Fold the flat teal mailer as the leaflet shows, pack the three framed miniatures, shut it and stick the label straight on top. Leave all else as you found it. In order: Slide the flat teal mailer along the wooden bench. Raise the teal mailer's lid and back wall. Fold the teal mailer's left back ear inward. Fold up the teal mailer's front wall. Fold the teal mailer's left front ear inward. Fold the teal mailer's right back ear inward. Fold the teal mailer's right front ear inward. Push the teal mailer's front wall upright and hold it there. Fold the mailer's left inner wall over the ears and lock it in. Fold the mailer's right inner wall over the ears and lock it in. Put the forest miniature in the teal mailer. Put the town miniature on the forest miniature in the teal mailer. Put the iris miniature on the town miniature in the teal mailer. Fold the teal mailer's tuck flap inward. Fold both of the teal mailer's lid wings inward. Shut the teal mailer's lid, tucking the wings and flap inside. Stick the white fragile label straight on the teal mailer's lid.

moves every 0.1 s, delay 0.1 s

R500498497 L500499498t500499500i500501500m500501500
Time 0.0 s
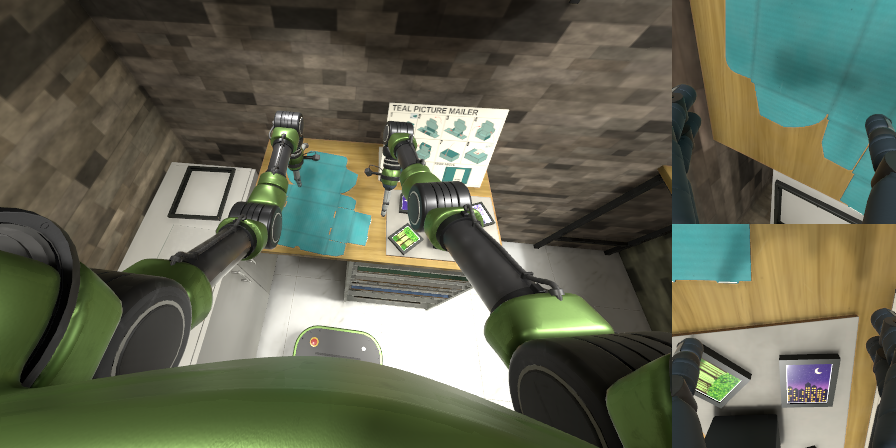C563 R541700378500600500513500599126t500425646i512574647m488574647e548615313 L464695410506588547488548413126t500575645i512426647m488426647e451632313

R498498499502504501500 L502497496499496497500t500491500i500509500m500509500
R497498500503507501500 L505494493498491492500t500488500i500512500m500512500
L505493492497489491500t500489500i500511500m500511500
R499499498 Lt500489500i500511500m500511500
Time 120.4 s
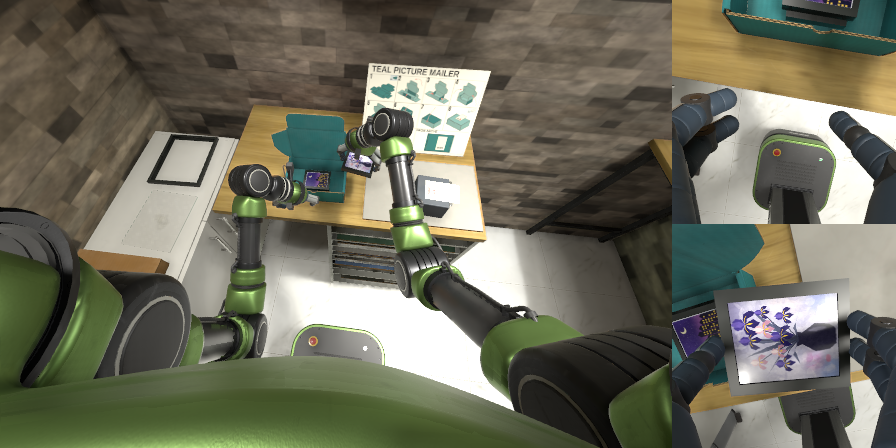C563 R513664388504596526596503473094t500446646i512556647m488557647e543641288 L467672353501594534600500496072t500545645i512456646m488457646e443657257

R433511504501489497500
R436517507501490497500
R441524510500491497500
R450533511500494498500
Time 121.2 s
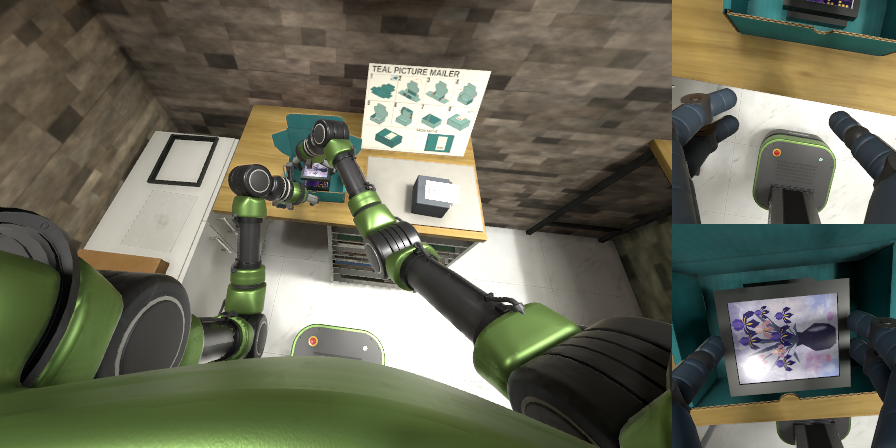C563 R479684394506596527599496490094t500446646i512556647m488557647e526629297 L467672353501594534600500496072t500545645i512456646m488457646e443657257

R502533502
R502518500
hold
hold
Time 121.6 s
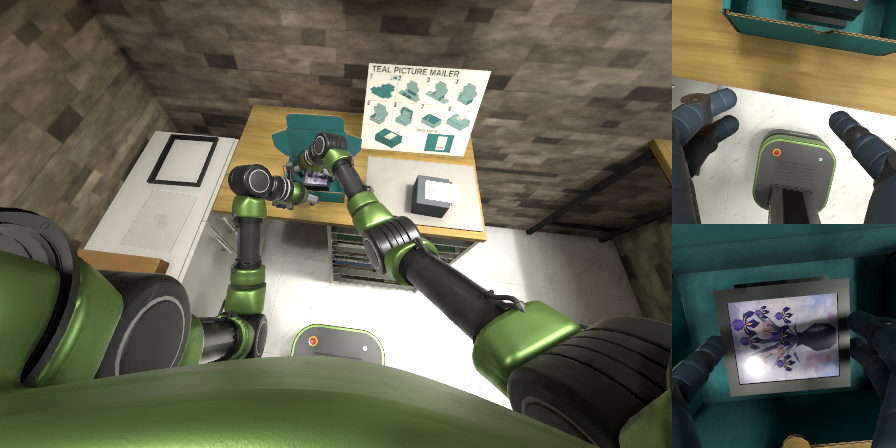C563 R479693395506596527599497490094t500446646i512556647m488557647e526628299 L467672353501594534600500496072t500545645i512456646m488457646e443657257

hold
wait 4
R502499499
hold
hold
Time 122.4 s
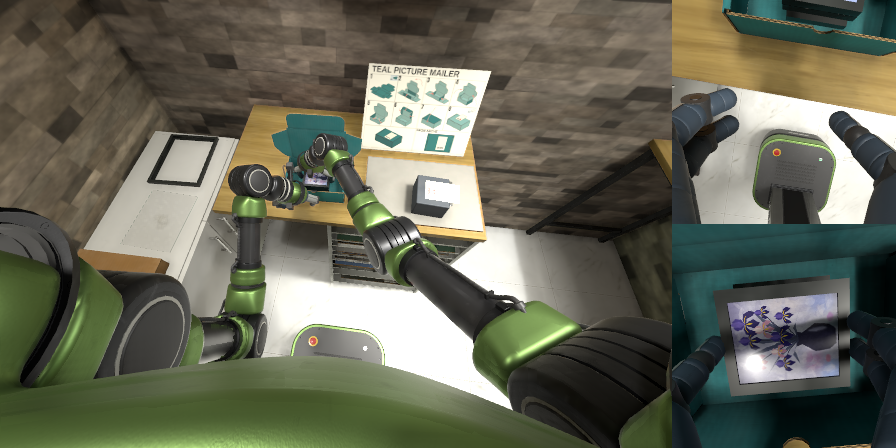C563 R479693395506596527599497490094t500446646i512556647m488557647e526628299 L467672353501594534600500496072t500545645i512456646m488457646e443657257

Rt500507501i500494501m500493501 L498500506506504499500
Rt500501500i500500501m500501500 L495501513512508498500
Rt500499500i500502500m500502500 L493502519516512497500
R500495498t500497500i500502500m500503500 L492502521518513496500
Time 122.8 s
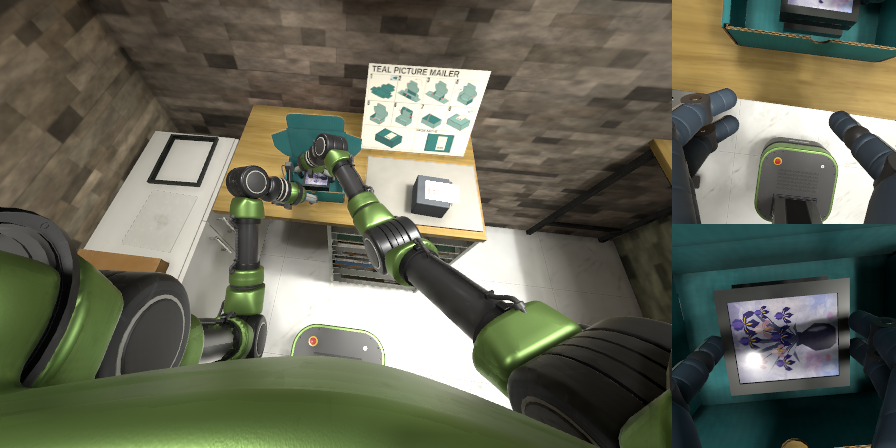C563 R479693395506596527599497490096t500445646i512557647m488558647e526628299 L466672356505591541600499491072t500545645i512456646m488457646e443657256

R500477496t500496500i500503500m500503500 L492502522518513496500
R501456494501500500500t500499500i500501500m500501500 L492503522518513496500
R505445493504498498500t500494500i500504500m500503500 L492503521518513497500
R509446492508495495500 L493503520518512497500
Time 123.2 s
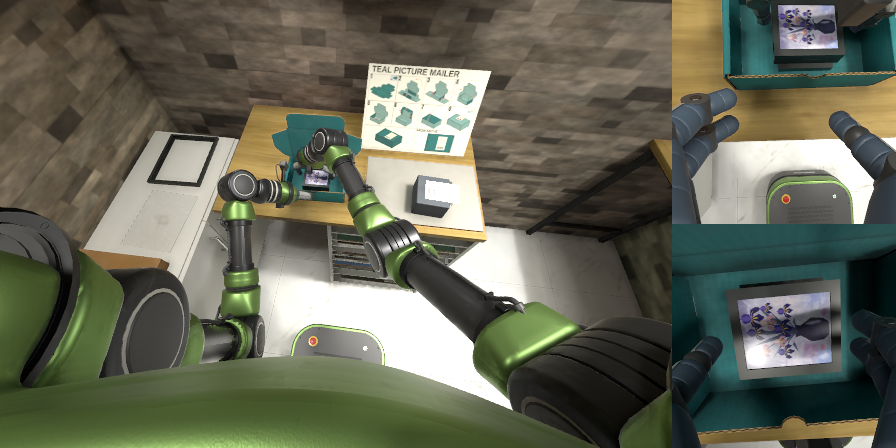C563 R479683394506596529599497490102t500441646i512560647m488561647e527630296 L464673365518580558596498474072t500545645i512456646m488457646e442657255

R508456496512493492500 L493502519518512497500
R506465500515491489500 L493502519518512496500
R502473504516490488500 L493502520518512496500
R501478505517488488500 L494503520518512496500
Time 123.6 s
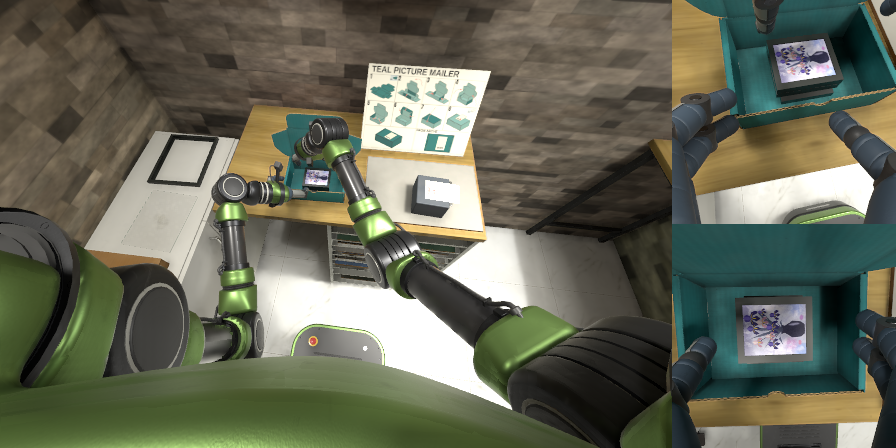C563 R481671394511590541599489497109t500437646i512562647m488563647e527633293 L462674371528567568592500462072t500545645i512456646m488457646e442657256

R500480503516488488500 L495504519518511497500
R501480502516487488500 L495504518518511497500
R503479499516487488500 L497504517518511497500
R505478497516487488500 L497505517517511497500
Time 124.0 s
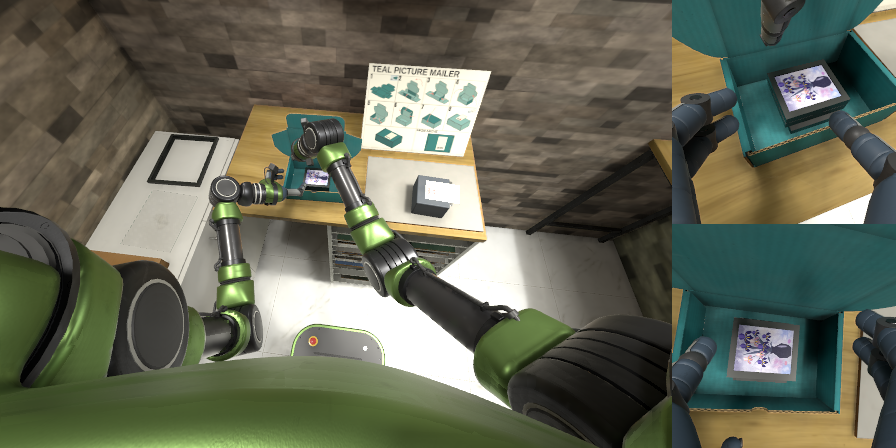C563 R481664396516579559596475508109t500436646i512562647m488563647e526636289 L460675378540551576587505451072t500545645i512456646m488457646e441657260

R506477495516487488500 L499507516517511496500
R507476494515486487500 L501508516517511496500
R507475494514486487500 L504511514517511497500
R508474495514486487500 L506512513515510497500
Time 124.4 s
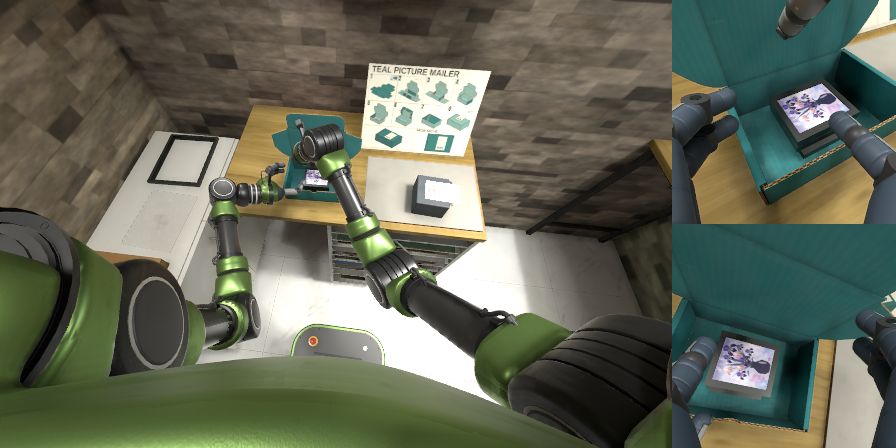C563 R483655395516564575589457518109t500436646i512562647m488563647e528640283 L460677385553532578579513441072t500545645i512456646m488457646e438655267

R508474496513486487500 L506509508511507498500
R508474498513486486500 L504505504
R507475502512485485500
R507477506511485485500
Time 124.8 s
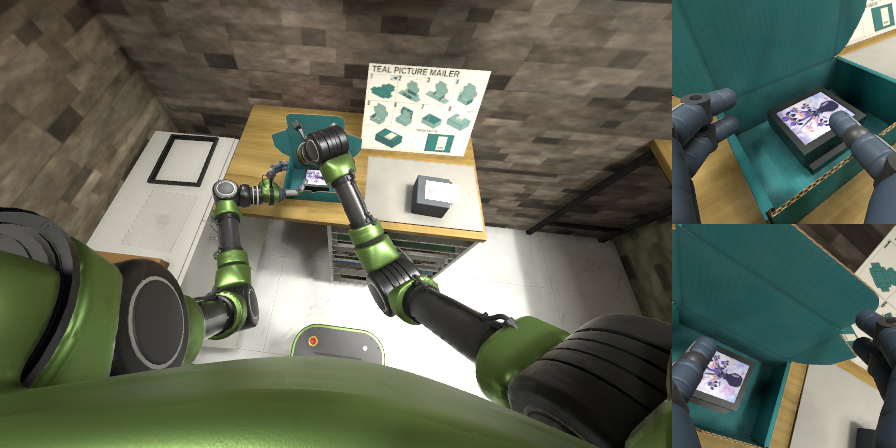C563 R485647395511550586577441524109t500436646i512562647m488563647e529643280 L461680387559524577576517437072t500545645i512456646m488457646e437654271

R506480511511485485500
R504484515510486485500
R503491519510486484500
R502498523509486484500
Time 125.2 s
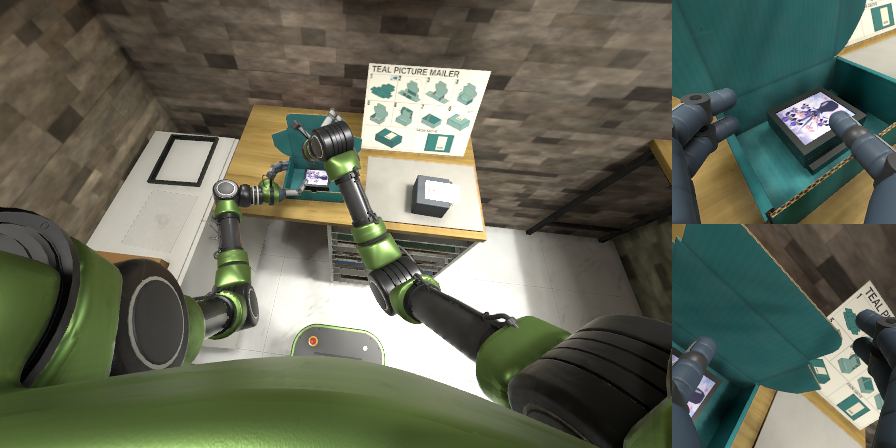C563 R486641400504538592561426528109t500436646i512562647m488563647e530642282 L461680387559524577576517437072t500545645i512456646m488457646e437654271

R502509526509485483500
R502515527508486484500
R502515519506490489500
R501509510503494494500
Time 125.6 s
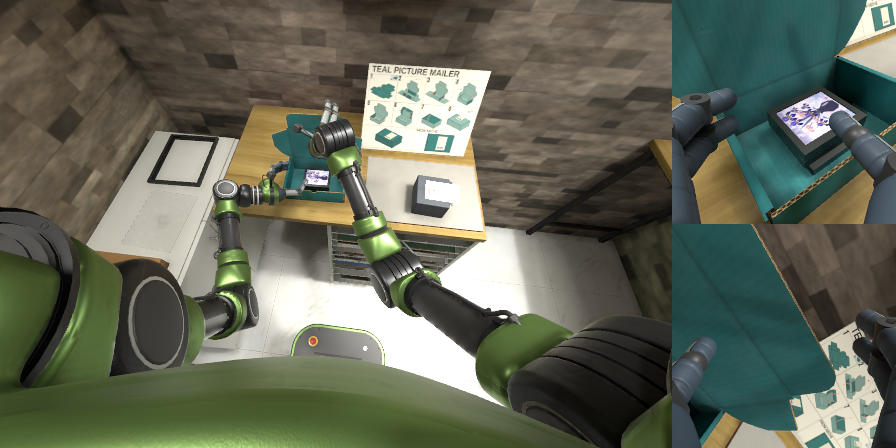C563 R486644408496530595544415529109t500436646i512562647m488563647e530640284 L461680387559524577576517437072t500545645i512456646m488457646e437654271

hold
R501499499
hold
hold
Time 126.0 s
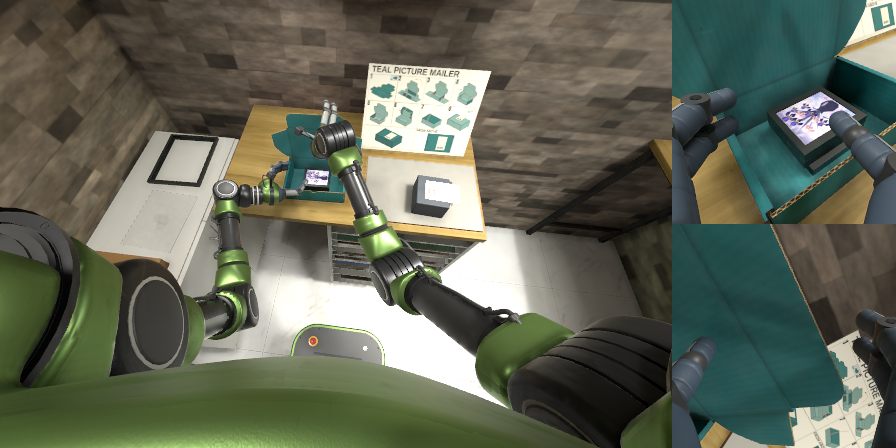C563 R486646409494529596540413529109t500436646i512562647m488563647e530640285 L461680387559524577576517437072t500545645i512456646m488457646e437654271

hold
hold
L502499499
hold
L502499499
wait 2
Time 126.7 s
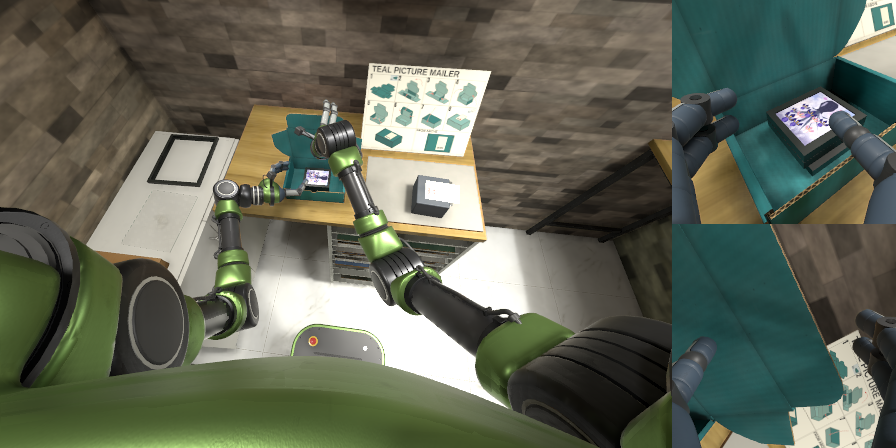C563 R486646409494529595540413529109t500436646i512562647m488563647e530640285 L462680387559524577576517437072t500545645i512456646m488457646e437654271

R499505501503502502500 L501506499
R498510502506504503500 L501513498
R497515502509505504500 L500519498
R497515500512506503500 L500520498
R497514495515508502500 L500514498
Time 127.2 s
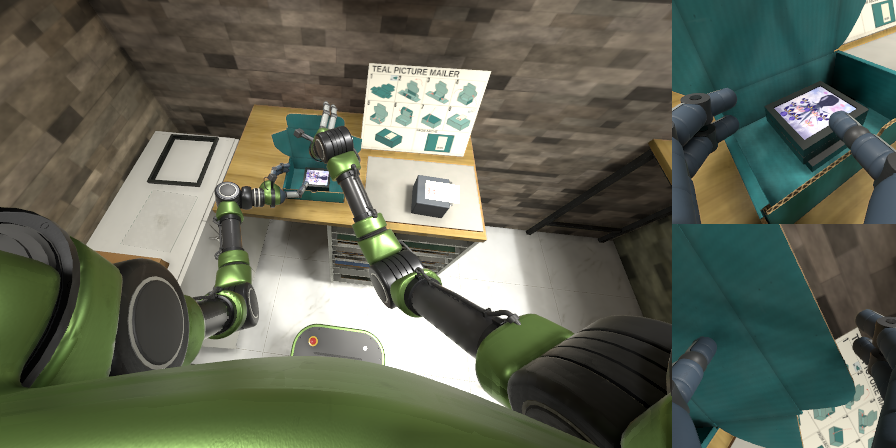C563 R486649410497523597544413522109t500436646i512562647m488563647e530641283 L462684387559524577576517437072t500545645i512456646m488457646e437654272

R498513491518510501500 L500507499
R499513488519511502500
R499516489519511504500t500499500
R499521493518512508500
